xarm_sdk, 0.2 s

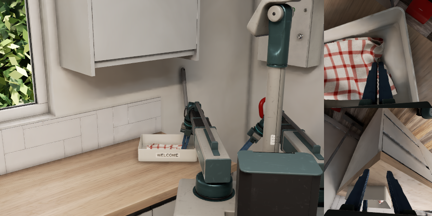R 635 25 973, 14 55 -82, -98 21 -2, 40. L 751 316 939, 17 21 -96, -3 -98 -22, 3. Camera -1239 206 1742, 95 11 -28, 11 -99 0
right.set_servo_cartesian([635.1, 25.0, 972.5, -178.6, 34.6, -101.6])
right.set_gripper_position(425)
left.set_servo_cartesian([751.0, 316.3, 938.7, -167.4, -9.1, -3.8])
left.set_gripper_position(27)

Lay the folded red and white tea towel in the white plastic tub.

right.set_servo_cartesian([635.1, 25.1, 972.5, -178.6, 34.6, -101.6])
left.set_servo_cartesian([742.2, 312.4, 938.9, -167.4, -9.1, -4.3])
left.set_gripper_position(0)
